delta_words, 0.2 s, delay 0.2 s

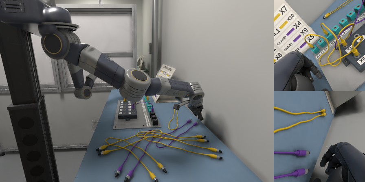R 338 367 764, 50 87 3, -5 0 100, 15, tips 17 26 107, 17 68 108, 6 43 74, -10 40 66, -22 39 60. L -136 287 1157, 0 100 0, -100 0 6, 13, tips 15 -27 125, 15 -66 125, 6 -44 75, -10 -40 66, -22 -39 59. Base. Camera 405, 0 26 96, 100 1 0

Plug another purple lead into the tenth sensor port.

R right 1 down 35 open 1t500499500i500500500m500500500r499500500l501500500 L right 0 close 1t500500500i500500500m500500500r500500501l500500500 B500500500
